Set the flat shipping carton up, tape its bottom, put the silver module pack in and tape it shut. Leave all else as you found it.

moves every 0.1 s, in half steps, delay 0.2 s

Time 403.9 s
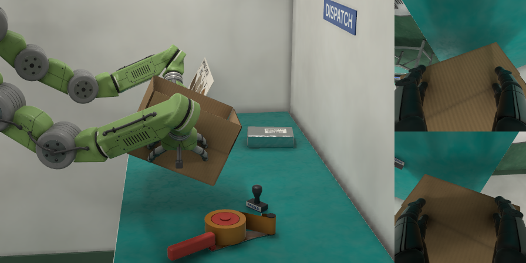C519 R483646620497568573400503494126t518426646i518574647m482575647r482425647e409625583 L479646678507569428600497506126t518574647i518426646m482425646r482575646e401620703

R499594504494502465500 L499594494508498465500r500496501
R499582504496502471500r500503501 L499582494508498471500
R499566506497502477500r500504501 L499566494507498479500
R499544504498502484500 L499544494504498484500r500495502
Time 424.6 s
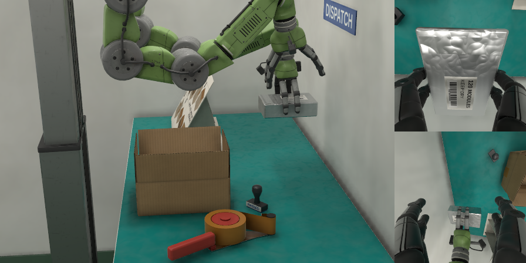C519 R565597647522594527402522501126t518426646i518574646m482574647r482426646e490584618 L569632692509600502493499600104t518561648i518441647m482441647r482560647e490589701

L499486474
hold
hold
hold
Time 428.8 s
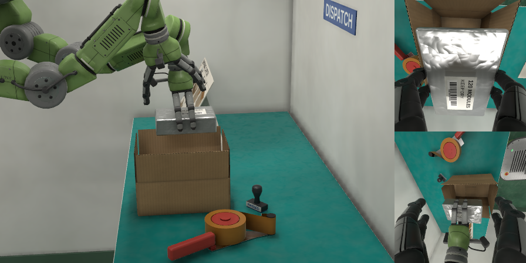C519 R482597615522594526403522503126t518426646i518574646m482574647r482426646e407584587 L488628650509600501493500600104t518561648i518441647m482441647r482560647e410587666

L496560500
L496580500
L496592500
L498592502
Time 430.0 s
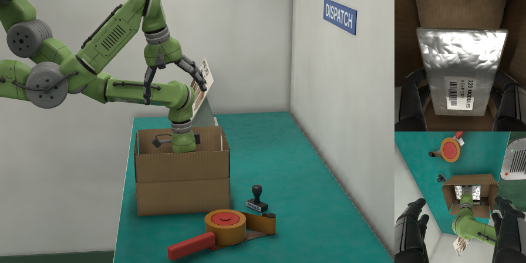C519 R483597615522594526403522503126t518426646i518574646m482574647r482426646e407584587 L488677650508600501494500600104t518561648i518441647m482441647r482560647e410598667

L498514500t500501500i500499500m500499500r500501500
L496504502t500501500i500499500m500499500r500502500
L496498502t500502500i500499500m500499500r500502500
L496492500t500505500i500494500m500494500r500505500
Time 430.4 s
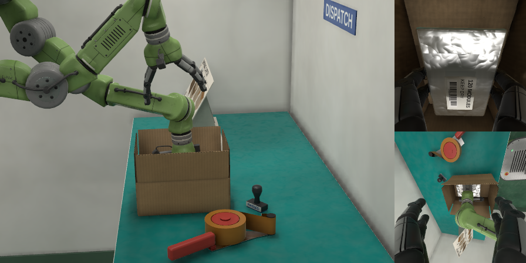C519 R483597615522594526403522503126t518426646i518574646m482574647r482426646e407584587 L488682650508600500494500600109t518563647i518438647m482439647r482563647e411597666

L498464500t500507499i500492500m500492500r500505500
L498432500t500504499i500494500m500494500
L496408502t500501500i500498500m500498500
L496394502t500499500
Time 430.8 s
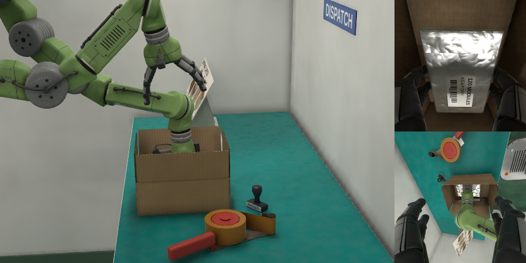C519 R483597615522594526403522503126t518426646i518574646m482574647r482426646e408584587 L489677650509600500494500600122t518569647i518431646m482431647r482568647e409598667

L498388502i500501500
L498386502
L498388500
L498392500e518470496
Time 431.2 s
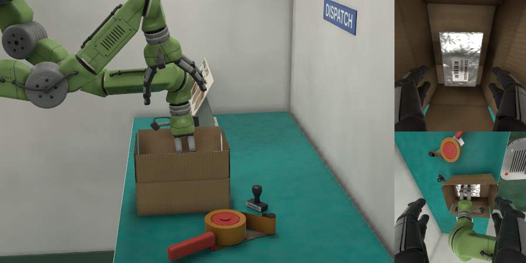C519 R482597615522594526403522503126t518426646i518574646m482574647r482426646e408584587 L488651650510600500494500600122t518569647i518431647m482431647r482569647e407594667

L498412502
L498436502
L496466502
hold
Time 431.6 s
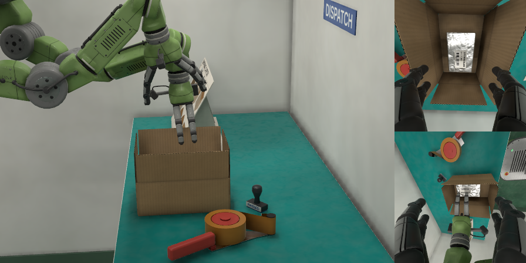C519 R483597615522594526403522503126t518426646i518574646m482574647r482426646e408584587 L488634650510600500493500600121t518569647i518431647m482431647r482569647e409589667

L498498500
hold
R496498502500502500500t500504500i500497500m500498499r500503500 Lt500498500i500503500m500503500r500497500
R492494503502510502500t500509500i500491500m500492499r500509500 L500498502500496500500t500492500i500509500m500508500r500491500
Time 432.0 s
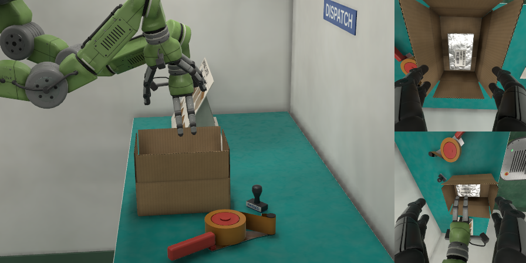C519 R482597615522594526403522503126t518426646i518574646m482574647r482426646e408584587 L488631650509600500493500600121t518569647i518431647m482431647r482569647e410588667

R487490505504522504500t500512500i500488500m500489499r500512500e488486501 L502496504498490500500t500493501i500504501m500504501r500496501e504500500
R483486506505538507500t500511500i500488500m500488500r500511500e476476502 L504492504498484500500t500487502i500519503m500520503r500481503e506502503
R479484510507552509500t500508500i500488500m500488500r500511500 L507490507496482500500t500500499i500503500m500503500r500497500
R475486514509560509500t500505500i500488500m500487500r500511500 L509492507496478500500t500502499i500501499m500501499r500499499
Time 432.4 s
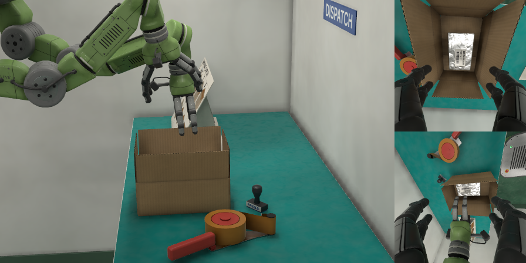C519 R481596615523594525403520515110t518437646i518563647m482563646r482437647e404582587 L489631650508600500488501599108t518561647i518438647m482437647r482562647e411588667

R470490515511564509500t500504500i500488500m500488500r500511500 L511492507496476500500t500502499i500496498m500496498r500504498
R468496517513566511500t500505500i500488500m500488500r500511500 L511492507496474500500t500497501i500504500m500504500r500496500
R468502517515568511500t500507500i500488500m500488500r500512500 L511490507494474497500t500483501i500525500m500524500r500476500
R468510519517570510500t500509500i500488500m500488500r500512500e472510503 L511492507494474497500t500499499i500499499m500499499r500501499
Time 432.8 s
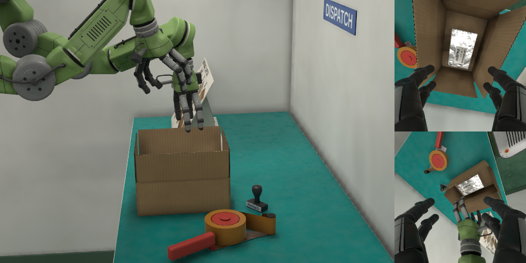C519 R476594618527594521419511558088t518445647i518549647m482549646r482450647e397579588 L492629651508600499472503596102t518560647i518442647m482442647r482557647e413586667

R466516521517572510500t500509500i500488500m500488500r500512500e478526504 L511494507496472500500i500492499m500493499r500508499e514486503
R464520523519572510500t500509500i500488500m500488500r500512500 L513494507496472500500t500508499e514484503
R464526523519572510500t500509500i500488500m500488500r500512500 L513494507494472499500e512486505
R464530523521570508500t500511500i500488500m500488500r500512500 L511498507494474499500e512492505
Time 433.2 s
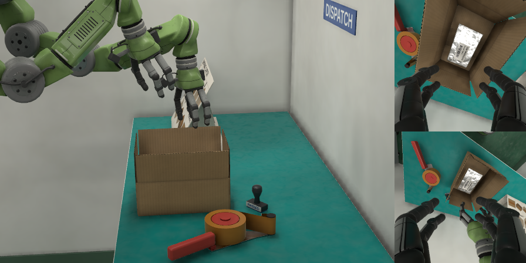C519 R469596622531594517460496592063t518455647i518535647m482534647r482464647e391583588 L495628653509600497453507588096t518557647i518445647m482445647r482555647e415584668

R464532523521570508500t500512500i500488500m500488500r500513500 L512496505494474499500e512492505
R466536523521568508500t500512500i500488500m500488500r500513500 L512496505494474499500e510494505
R467536525521566508500t500512500i500489500m500489500r500512500 L511496507494474497500e510494505
R467538525524564506500t500512500i500494500m500495500r500506500 L509500507494474499500e507494507
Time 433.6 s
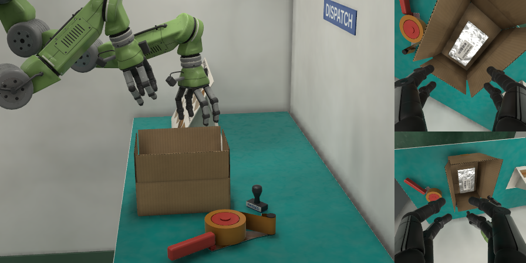C519 R462603627533593514513480597035t518469647i518520647m482520647r482479647e382586586 L498628654510599495436510576100t518558647i518442647m482442647r482558647e417582669

R467540525524564506500t500512500i500496500m500496500r500504500 L510500505494474499500e510494505
R467542525525566508500t500503499i500494498m500495498r500506498 L512500505494474499500e510496505
R469542527527568507500t500510496i500481492m500481492r500519492 L511500507492474499500e509496507
R469544529527568507500t500504500i500501500m500500501r500501500 L511502507492472499500e507494507
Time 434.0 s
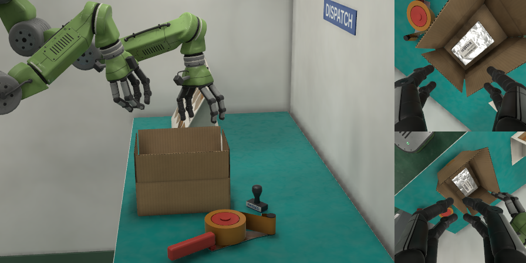C519 R455612633535593513558467575012t518484647i518512647m482512647r482487647e376588583 L501628655511599492422514561100t518558647i518442647m482442647r482558647e419581670

R469544529527568509500t500507498i500494497m500493497r500507497 L509502507492472499500
R471540529529568509500t500497502i500509504m500505502r500495502e489510491 L509504507492472499500
R471538529529568509500t500499501i500506502e491510493 L509504507492472501500
R473534530529568509500e495506493 L509504507492472501500
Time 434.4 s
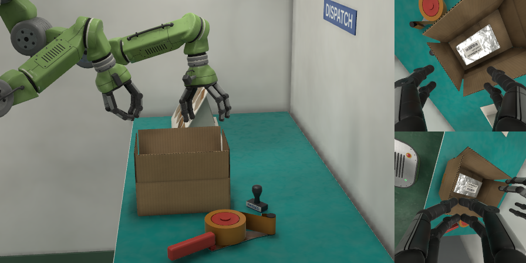C519 R449622639537592513587461529000t518490645i518505644m482506645r482494645e372590581 L504628657513599489411517543100t518558647i518442647m482442647r482558647e420580672

R477530530531568509500e496504496 L509502507492472499500
R479528530531568509500r500499500e498506498 L507506507492474501500
R479524530531566509500 L507506507490474501500
R483518529531564509500 L507506507492474501500
